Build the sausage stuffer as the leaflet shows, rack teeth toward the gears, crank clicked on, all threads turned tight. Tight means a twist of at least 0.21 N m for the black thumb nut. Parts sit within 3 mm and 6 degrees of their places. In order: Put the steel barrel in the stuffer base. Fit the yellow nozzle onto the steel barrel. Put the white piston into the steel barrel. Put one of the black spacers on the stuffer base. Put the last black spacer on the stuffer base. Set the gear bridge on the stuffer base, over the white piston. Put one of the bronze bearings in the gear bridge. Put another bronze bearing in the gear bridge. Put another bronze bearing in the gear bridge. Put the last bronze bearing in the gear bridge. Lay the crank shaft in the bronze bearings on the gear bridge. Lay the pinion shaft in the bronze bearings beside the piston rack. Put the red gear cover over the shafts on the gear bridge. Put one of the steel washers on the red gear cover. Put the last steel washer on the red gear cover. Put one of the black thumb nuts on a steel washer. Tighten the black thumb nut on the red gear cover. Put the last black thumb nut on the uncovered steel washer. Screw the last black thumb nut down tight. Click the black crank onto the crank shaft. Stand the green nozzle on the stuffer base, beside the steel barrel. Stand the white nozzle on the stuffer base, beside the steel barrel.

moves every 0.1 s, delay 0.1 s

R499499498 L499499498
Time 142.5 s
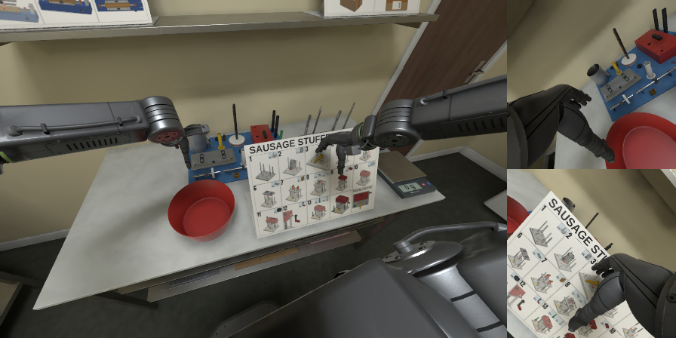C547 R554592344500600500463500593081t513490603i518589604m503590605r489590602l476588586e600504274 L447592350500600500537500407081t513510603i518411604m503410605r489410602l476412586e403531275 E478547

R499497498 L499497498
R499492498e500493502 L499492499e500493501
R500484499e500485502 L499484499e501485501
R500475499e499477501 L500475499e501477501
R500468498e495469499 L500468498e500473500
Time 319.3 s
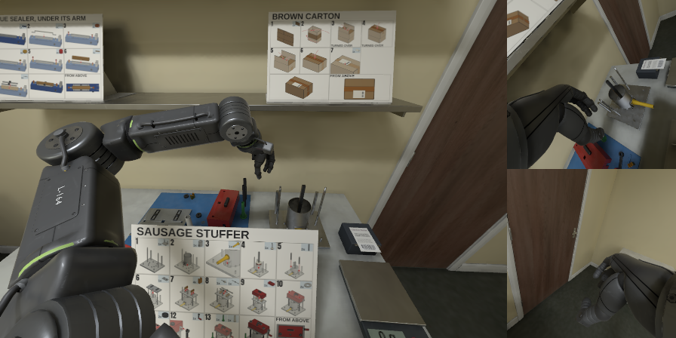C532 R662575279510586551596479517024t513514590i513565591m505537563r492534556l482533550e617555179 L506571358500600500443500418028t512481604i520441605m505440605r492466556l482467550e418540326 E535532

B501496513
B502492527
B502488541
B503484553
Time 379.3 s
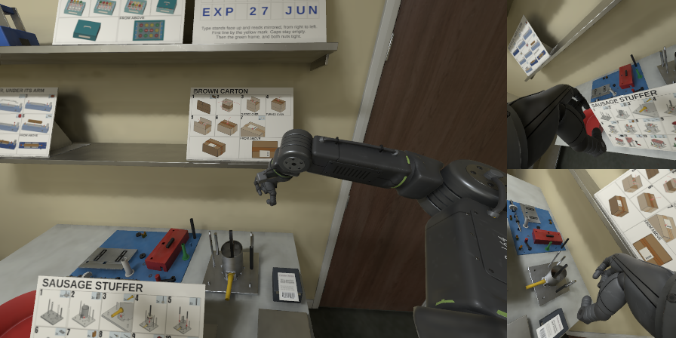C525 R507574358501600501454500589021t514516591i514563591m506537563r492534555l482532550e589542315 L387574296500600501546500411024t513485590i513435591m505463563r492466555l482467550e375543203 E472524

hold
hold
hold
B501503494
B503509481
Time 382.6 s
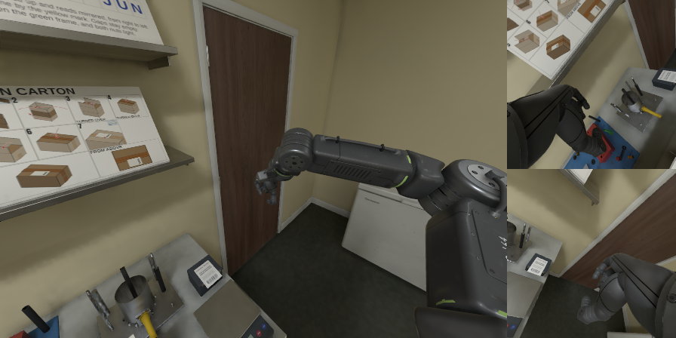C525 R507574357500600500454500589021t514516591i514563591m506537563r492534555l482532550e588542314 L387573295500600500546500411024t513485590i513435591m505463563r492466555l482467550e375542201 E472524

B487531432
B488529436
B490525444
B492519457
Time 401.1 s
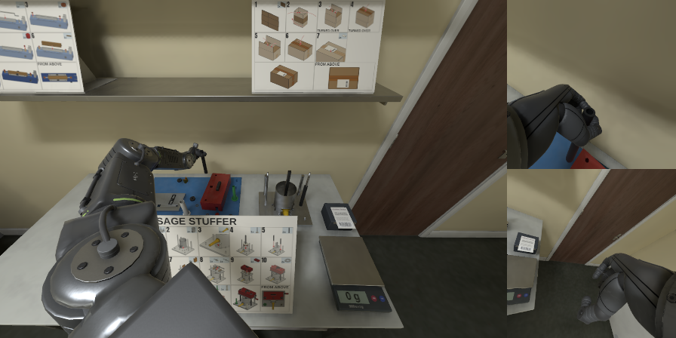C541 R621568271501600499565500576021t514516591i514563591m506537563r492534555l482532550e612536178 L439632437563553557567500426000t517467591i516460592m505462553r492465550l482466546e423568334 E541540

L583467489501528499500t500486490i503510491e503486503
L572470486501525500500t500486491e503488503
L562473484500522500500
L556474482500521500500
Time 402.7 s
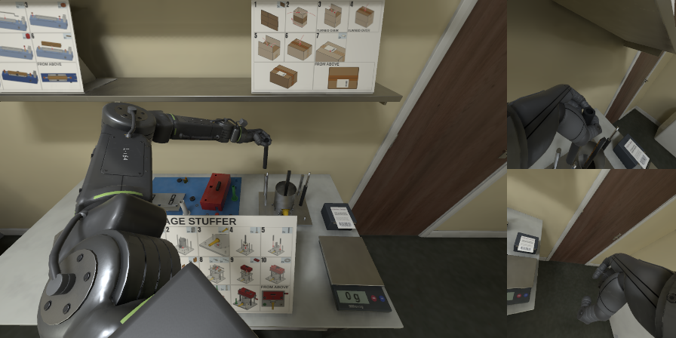C541 R620568271501600500565500576021t514516591i514563591m506537563r492534555l482532550e612537178 L516597399579553468463500407000t517466591i517460592m505462553r492465550l482466546e429548338 E541540

L504495491i502508493
L501497495500502500500t499490494i502507494
Lt498491494i501506495
hold
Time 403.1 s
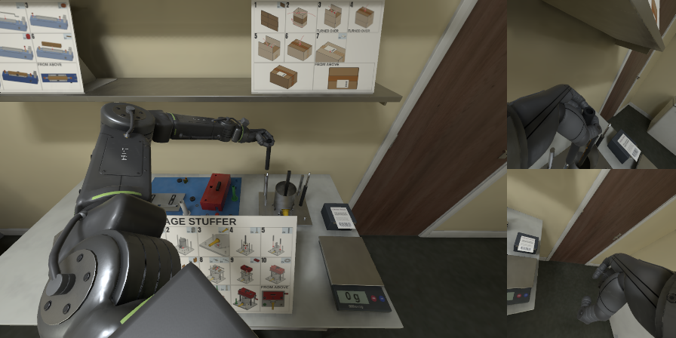C541 R620568271501600500565500576021t514516591i514563591m506537563r492534555l482532550e612537178 L518596396577553464458500409000t517466591i516460592m505462553r492465550l482466546e429548337 E541540

hold
hold
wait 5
L500501499
L500502499
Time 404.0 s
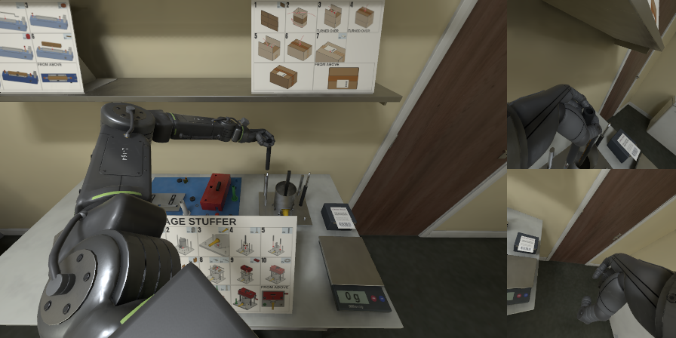C541 R620568271501600500565500576021t514516591i514563591m506537563r492534555l482532550e612537178 L518596396577553464458500409000t518466591i517460592m505462553r492465550l482466546e429548337 E541540

L501503500
L501504500
L501505500
L500506500
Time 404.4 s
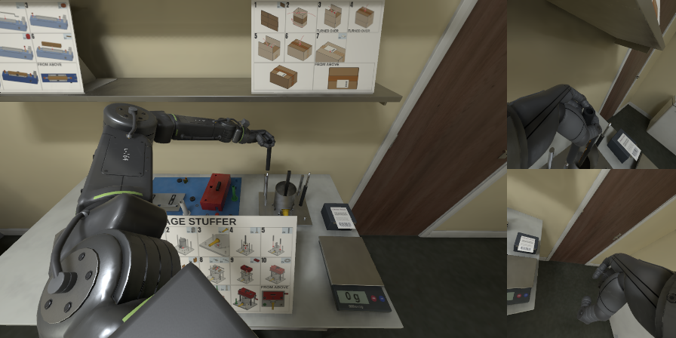C541 R620568271501600500565500576021t514516591i514563591m506537563r492534555l482532550e612537178 L519597397577553464457500409000t518466591i517460592m505462553r492465550l482466546e430548338 E541540

L500506500
L500506499
L500506499
L499506498
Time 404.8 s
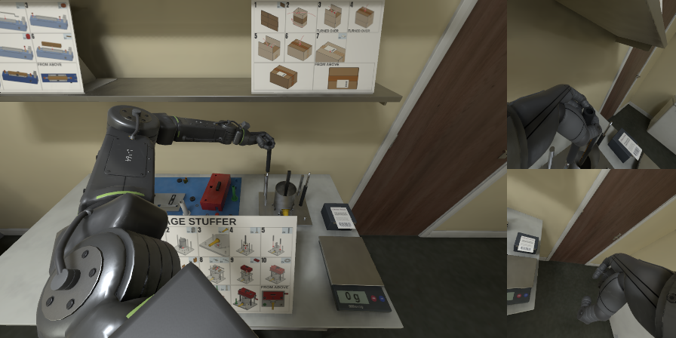C541 R620568271501600500565500576021t514516591i514563591m506537563r492534555l482532550e612537178 L519599397577553464458500409000t518466591i517460592m505462553r492465550l482466546e431550338 E541540

L499506498
L499506498
L500505499
L500506499
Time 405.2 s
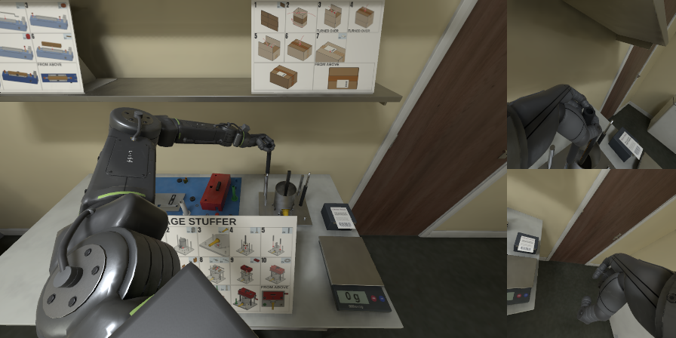C541 R620568271501600500565500576021t514516591i514563591m506537563r492534555l482532550e612537178 L519602397577553464458500409000t518466591i517460592m505462553r492465550l482466546e431551339 E541540

L500505499
L499504499
hold
hold
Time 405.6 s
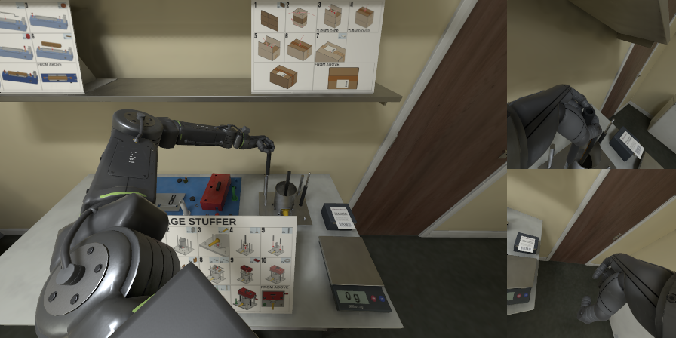C541 R620568271501600500565500576021t514516591i514563591m506537563r492534555l482532550e612537178 L519604397577553464458500409000t518466591i517460592m505462553r492465550l482466546e431552339 E541540

hold
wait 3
L501499500499500500500
L502499501497500501500
L503500503495500502500
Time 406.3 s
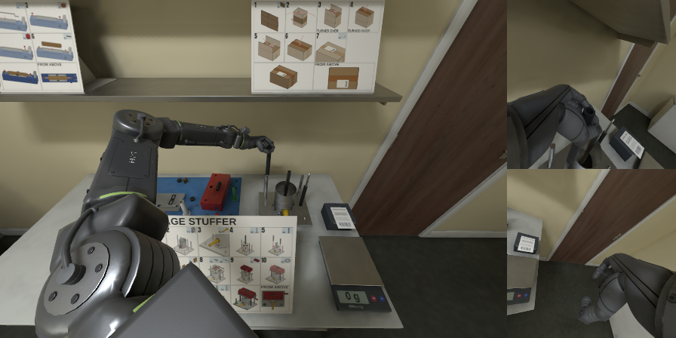C541 R620568271501600500565500576021t514516591i514563591m506537563r492534555l482532550e612537178 L519604397577553464458499409000t518466591i517460592m505462553r492465550l482466546e432552339 E541540

L503499504495500503500
L503500505495500503500
L503500505495500503500
L503502505
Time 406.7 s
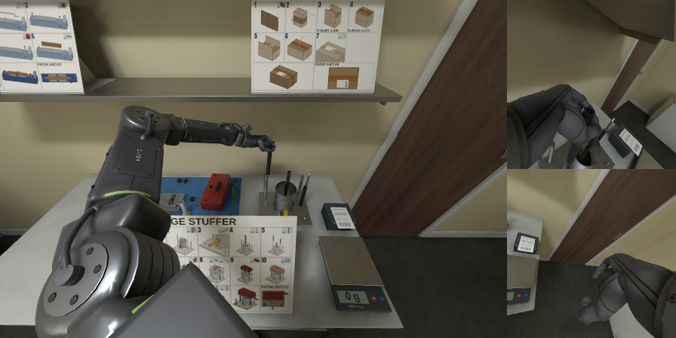C541 R620568271501600500565500576021t514516591i514563591m506537563r492534555l482532550e612537178 L520604399575552460458493410000t518466591i517460592m505462553r492465550l482466546e435551340 E541540

L502503504
L501505502
L500506500
L499506497501499500500
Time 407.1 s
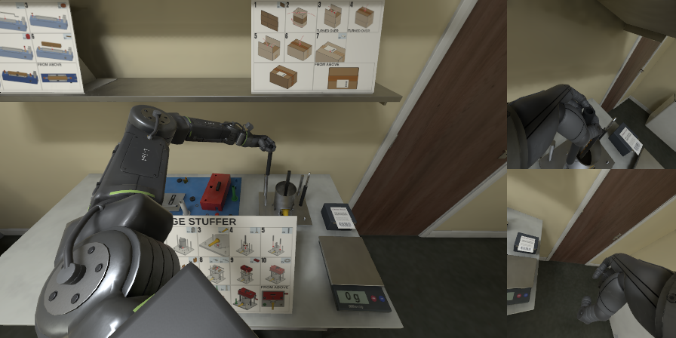C541 R620568271501600500565500576021t514516591i514563591m506537563r492534555l482532550e612537178 L520605400575552459458490410000t518466591i517460592m505462553r492465550l482466546e438551341 E541540

L498505496502499499500
L497504494503500498500
L497503493504500498500
L497503493505500498500
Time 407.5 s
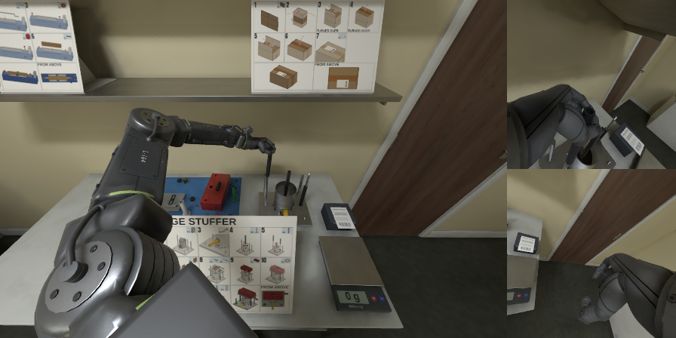C541 R620568271501600500565500576021t514516591i514563591m506537563r492534555l482532550e612537178 L520607400575552461458492410000t517466591i517460592m505462553r492465550l482466546e437552341 E541540

L497503493505500498500
L497503493504500498500
L496503493504500498500
L497503493503500498500
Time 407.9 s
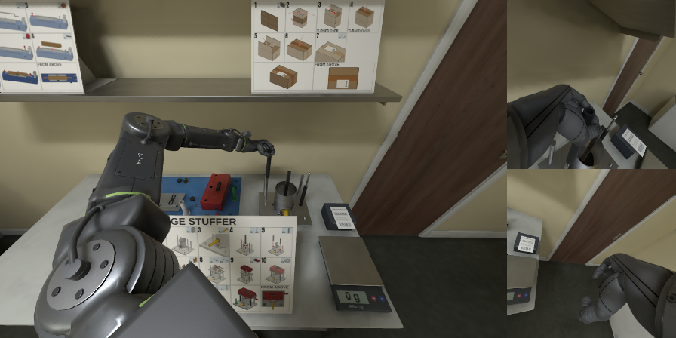C541 R620568271501600500565500576021t514516591i514563591m506537563r492534555l482532550e612537178 L519609398577553463458498409000t517466591i517460592m505462553r492465550l482466546e434554340 E541540

L497502494503500498500
hold
L499500497
hold
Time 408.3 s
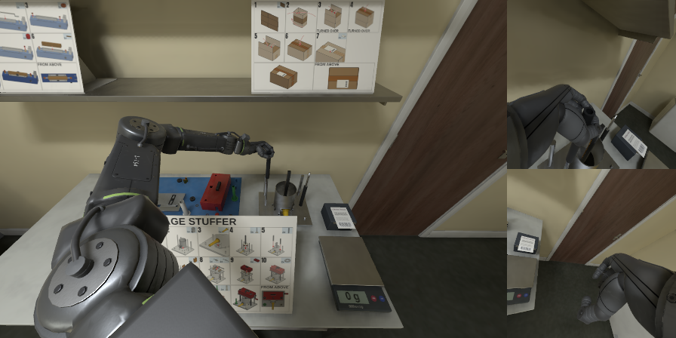C541 R620568271501600500565500576021t514516591i514563591m506537563r492534555l482532550e612537178 L519610397578553465458501409000t517466591i517460592m505462553r492465550l482466546e432556339 E541540

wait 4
L499499498
hold
hold
L499507498
L499516499
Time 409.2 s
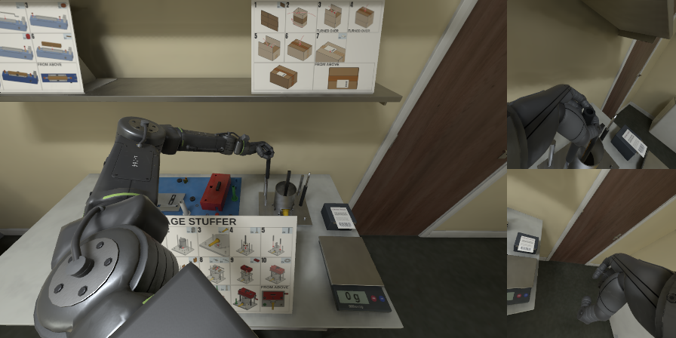C541 R620568271501600500565500576021t514516591i514563591m506537563r492534555l482532550e612537178 L519610396578552465458502409000t517466591i517460592m505462553r492465550l482466546e431556339 E541540

L500527499
L500534499
L500538499t499489494i501507494
L499540498t499488493i501508493
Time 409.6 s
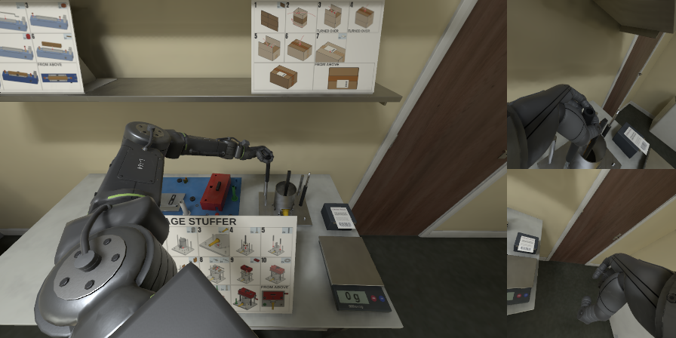C541 R620568271501600500565500576021t514516591i514563591m506537563r492534555l482532550e612537178 L519617396578552465458502409000t517466591i517460592m505462553r492465550l482466546e434560340 E541540

L499541498t499488492
L499541498t499489493
L500541498
L500542497500500501500
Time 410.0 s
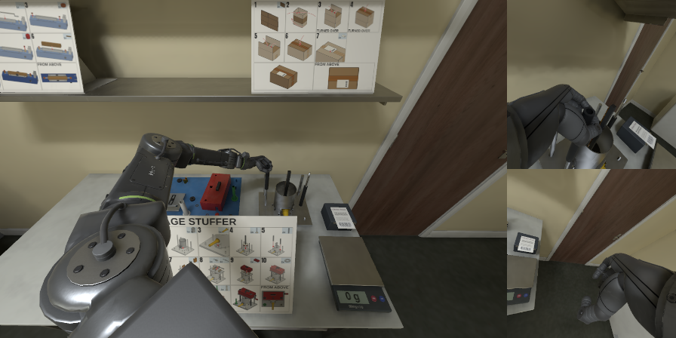C541 R620568271501600500565500576021t514516591i514563591m506537563r492534555l482532550e612537178 L518630397578552465458502409000t517466591i517460592m505462553r492465550l482466546e438569340 E541540

L500541497
L500541497r500500501
L500541497m501502504
L500540497
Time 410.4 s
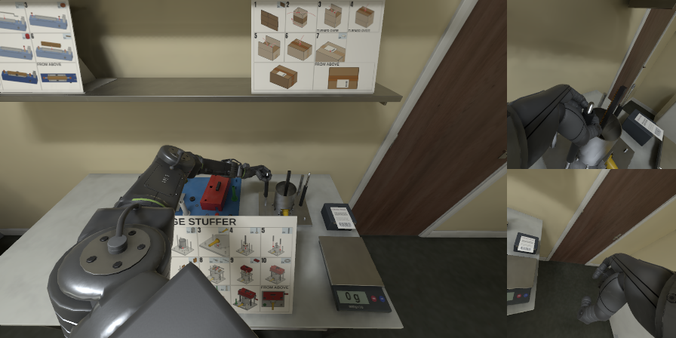C541 R620568270501600500565500576021t514516591i514563591m506537563r492534555l482532550e612537177 L518644396577553464457501410000t517466591i517460592m505461554r492465550l482466546e444578340 E541540

L500536497
L500530498
L500520497i502507493
hold
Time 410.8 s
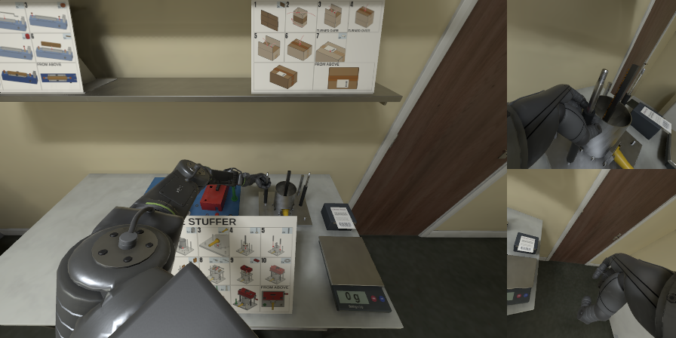C541 R620568270501600500565500576021t514516591i514563591m506537563r492534555l482532550e612537177 L518656396577553464457501410000t517466591i517460592m506462554r492465551l482466546e453588337 E541540

hold
Lt499487492i502510492
Lt499487491m500501503
Lt499488492i502509492r499500499
Lt498492495i501506495
